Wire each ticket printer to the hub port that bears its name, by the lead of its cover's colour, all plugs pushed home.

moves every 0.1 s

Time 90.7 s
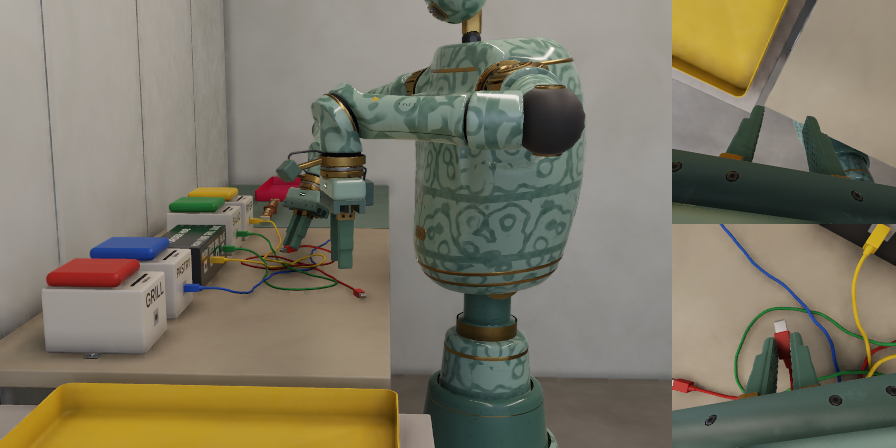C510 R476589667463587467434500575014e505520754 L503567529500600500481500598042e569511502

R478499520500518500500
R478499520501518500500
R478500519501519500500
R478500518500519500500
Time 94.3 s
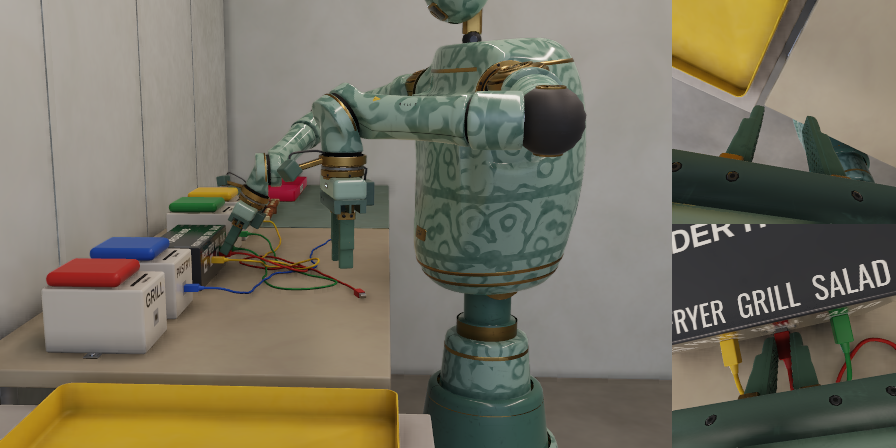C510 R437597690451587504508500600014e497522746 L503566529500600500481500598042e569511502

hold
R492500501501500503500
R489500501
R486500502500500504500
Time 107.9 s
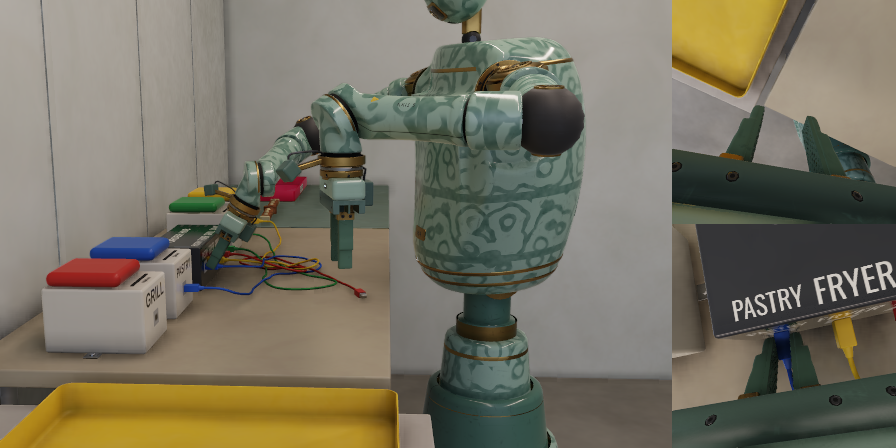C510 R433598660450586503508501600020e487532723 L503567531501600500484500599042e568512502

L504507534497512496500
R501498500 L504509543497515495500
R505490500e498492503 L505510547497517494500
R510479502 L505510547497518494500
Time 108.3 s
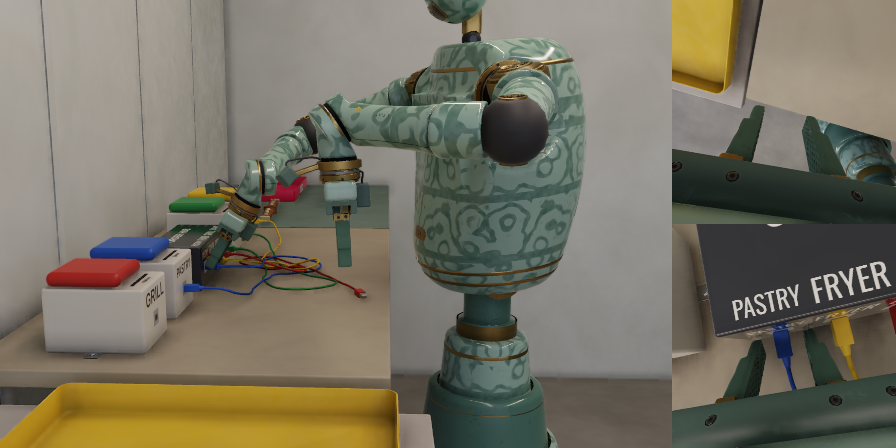C510 R434597660450586504508501600042e487530724 L504570545506600495502505600042e556515505

R513467511 L506510547496517494500
R514460520 L506510547496517494500
R511462532 L505510547497517494500
R506467540 L505510547497517494500
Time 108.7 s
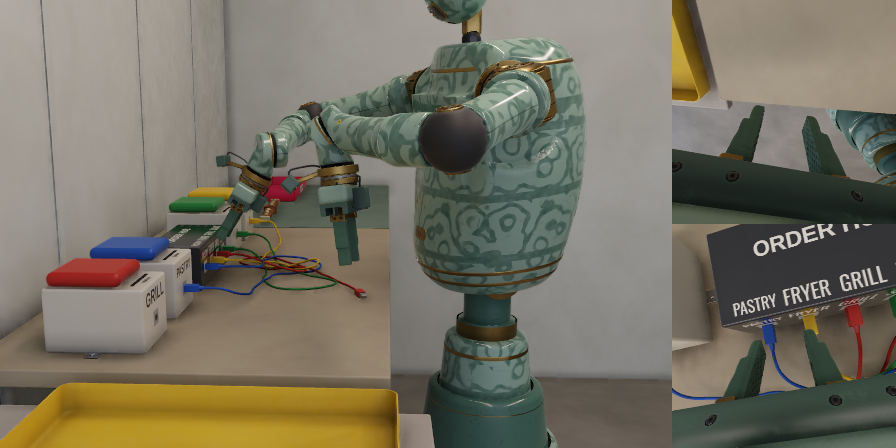C510 R440581668449586503508501600042e489522734 L507575568514598486531509595042e538519514

R502474546 L504510547497517494500
R500479550 L504511547497517494500
R498484552 L505511546497517494500e462510543
R496486551 L505510546497517494500e466511547
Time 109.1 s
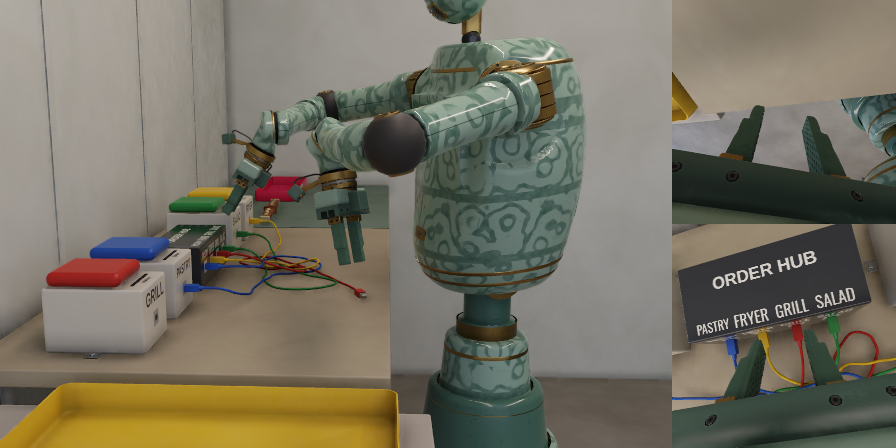C510 R440572689449586504508501600042e500516751 L509580588518595476555510583042e520522532

R495489551 L504511546497517494500e470510550
R494490552 L504512546497518494500e474510553
R494491552 L504512545497517495500e479510553
R494491550 L504512545497517495500e484510554
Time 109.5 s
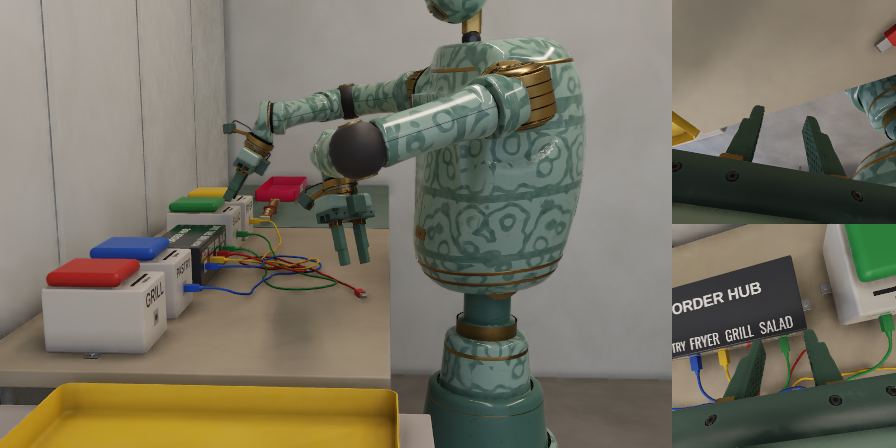C510 R438567711450586504508501600042e513512763 L511585607519592466576508565042e508526555

R495493540 L504512545497517494500e489511556
R497496527 L504513545497517494500e495512556
R498498514 L504514545497517494500e500513555
L503514543498517495500e504513553
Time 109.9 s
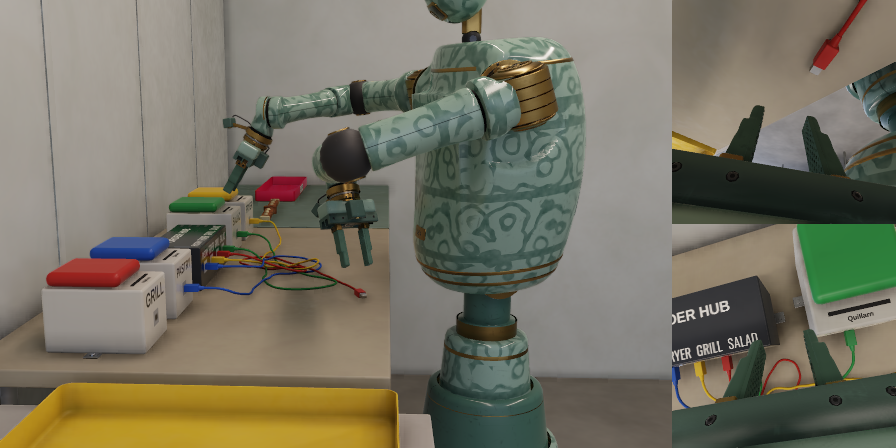C510 R436566724450586504508501600042e520510767 L512590625517589457589505546042e506531580

L503512533498513496500e507511541
R501499499 L502508523499509497500
L501504511500505499500
L500502503
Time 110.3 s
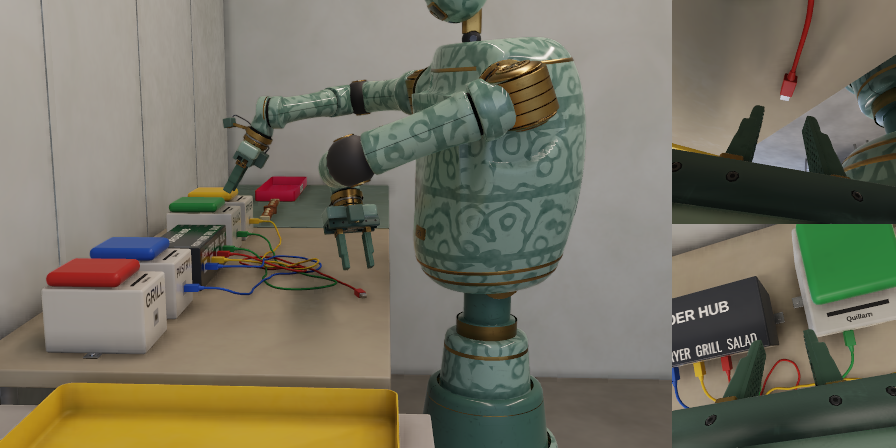C510 R436565724450586504508501600042e520510767 L514595638515586452596500529042e508534593

hold
hold
hold
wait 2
R501499499
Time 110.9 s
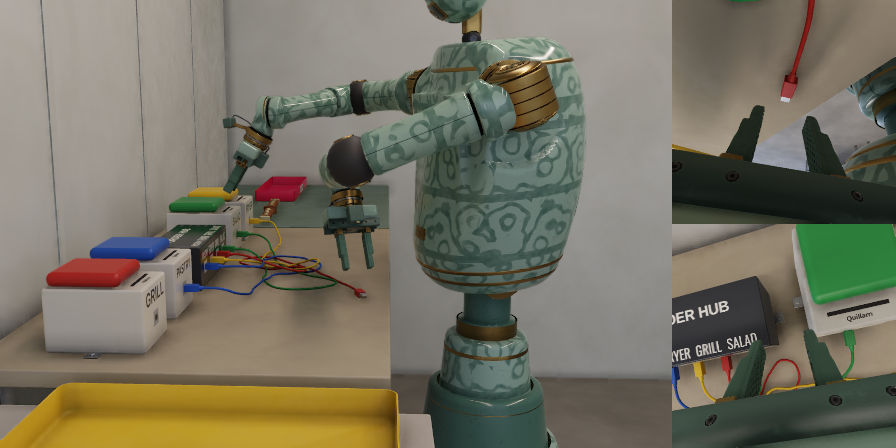C510 R436565724450586504508501600042e520510767 L513595638514587452596500529042e508534593

hold
R500499499
hold
hold
L501508499500500500488
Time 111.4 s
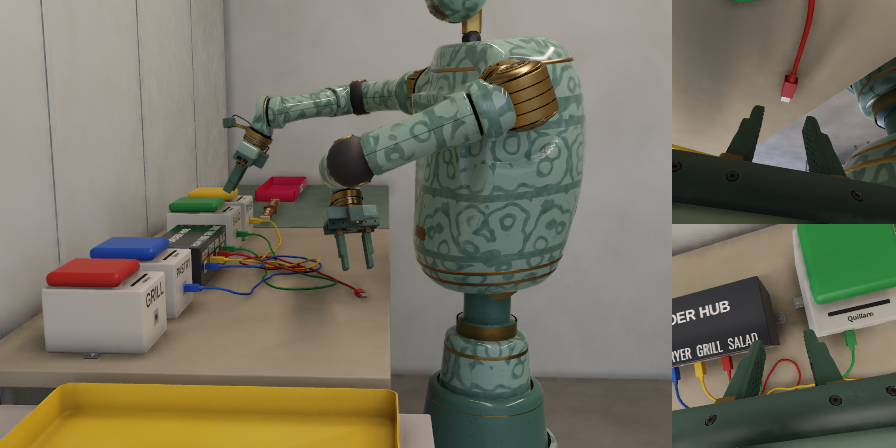C510 R436565724450586504508501600042e520510767 L513595638514587452596500529042e508534593

L502517497
L502524496
L501526497500499500500
L501520498e510520499
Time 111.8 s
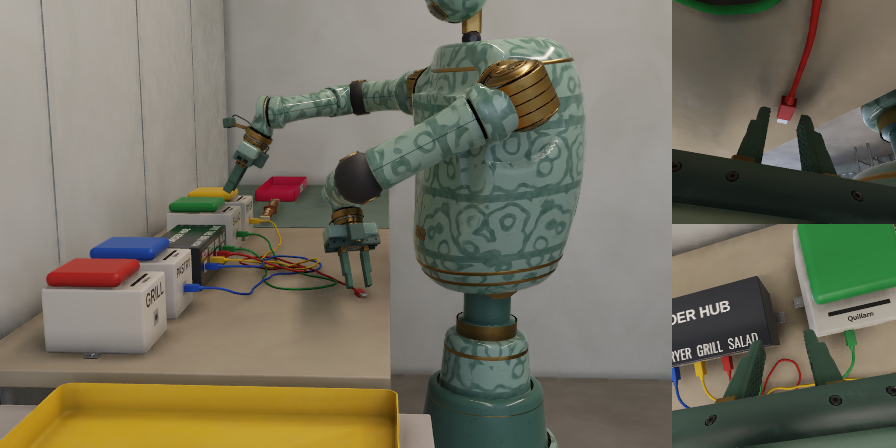C510 R436565723450586504508501600042e520510767 L514604637515586452596500530030e512541593

L501512499500500500500
L501505499
hold
hold
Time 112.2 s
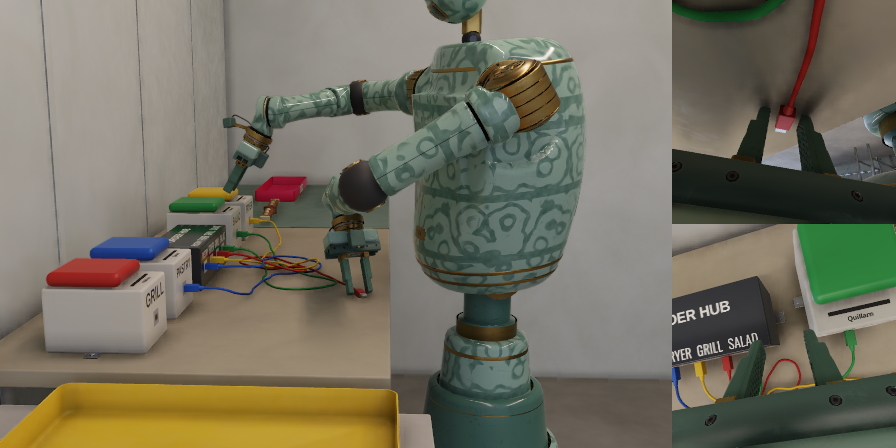C510 R436565724450586504508501600042e520510767 L514608636515586452596500530030e514545592

L500500500500500500470
hold
hold
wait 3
L500498499
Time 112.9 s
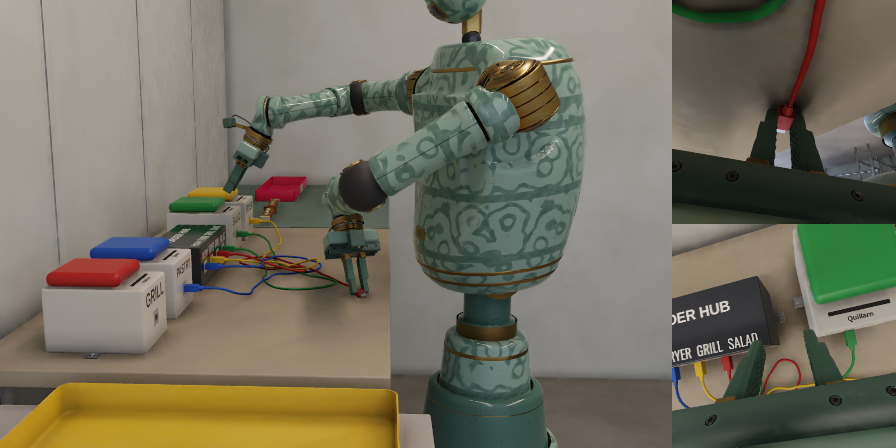C510 R436565724450586504508501600042e520510767 L514608636515586452596500530014e514545592

L497490496
L492481491500501500500
L486478485500507500500e486477487
L482478481500514500500e486474485
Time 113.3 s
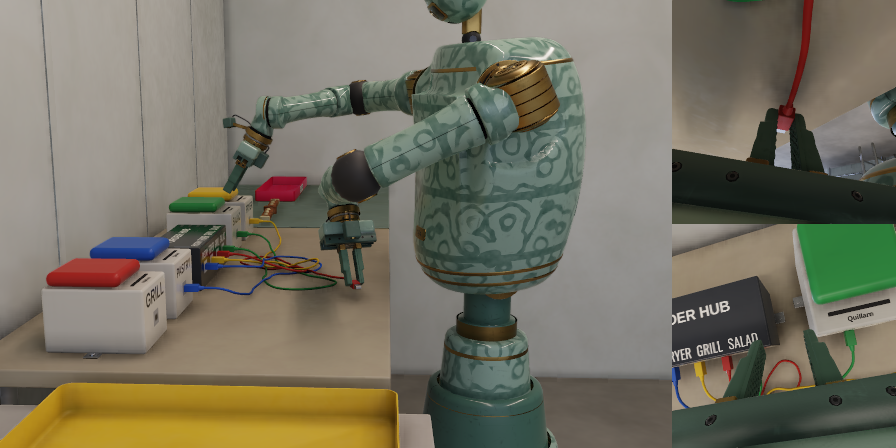C510 R436565724450586504508501600042e520510767 L510601633513587452597500525014e510539589

L480481479500518500500e488476483
L478484477499519500500e492481481
L478487476499518500500e494484480
L477489476500518500500e496487477
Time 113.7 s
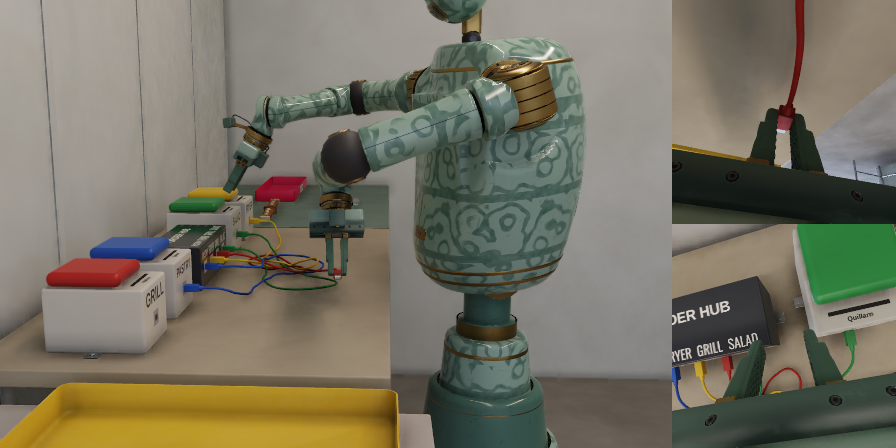C510 R436565724450586504508501600042e520510767 L501594623499587450600500498014e505530580

L476492475500518500500e497490475
L476494474499519500500e500495473
L476495475499519501500
R501499500 L476496475500518501500
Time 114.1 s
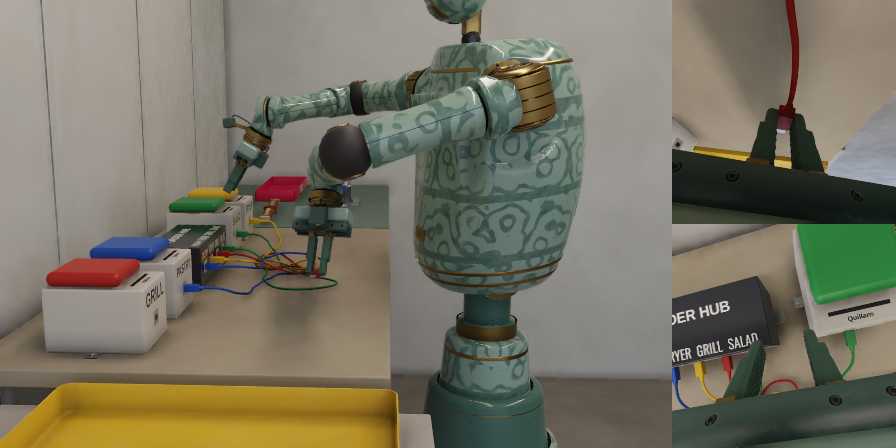C510 R436565724450586504508501600042e520510767 L490591613486587452596500471014e505528569

L477497475500518500500
L476498475500519500500
L476499475500519501500
L477499474499519501500e521521471
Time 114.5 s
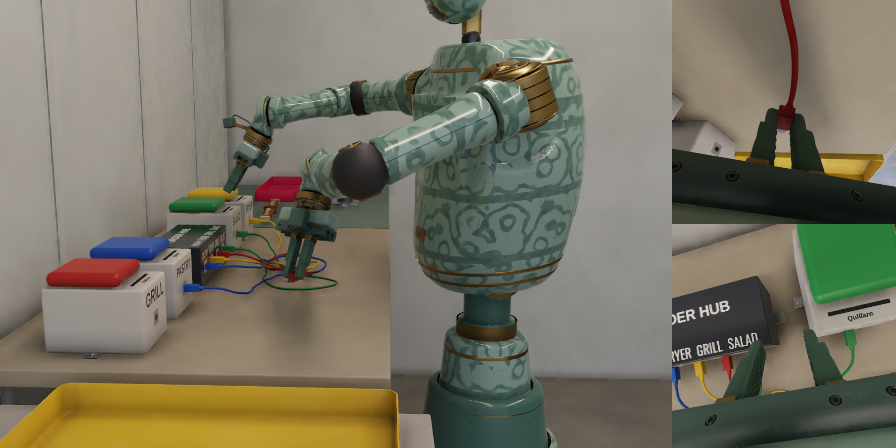C510 R436565724450586504508501600042e520510767 L480591602473587459584500445014e511535555

L477498475499518501500
L477498475500518501500
L477499476500519500500e518509475
L477499476500519500500e518506476
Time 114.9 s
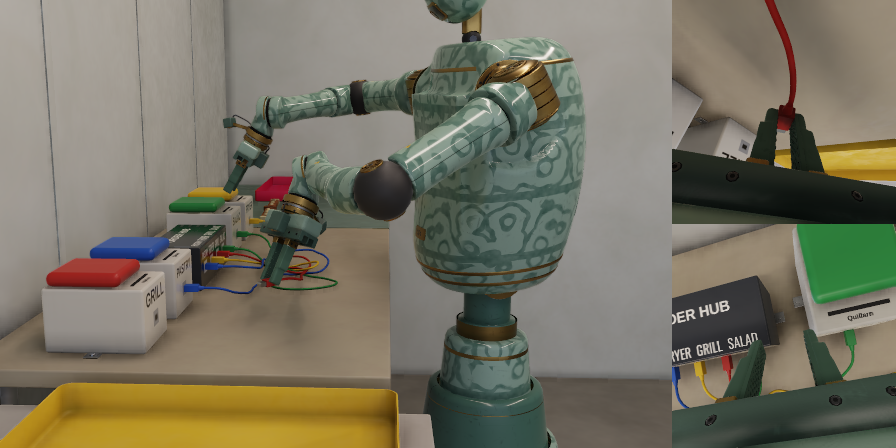C510 R436565724450586504508501600042e520510767 L469590592463587467566500425014e520541544

L477499476500519501500
L477498476500519501500
L478498477500519500500
L478499478500519500500
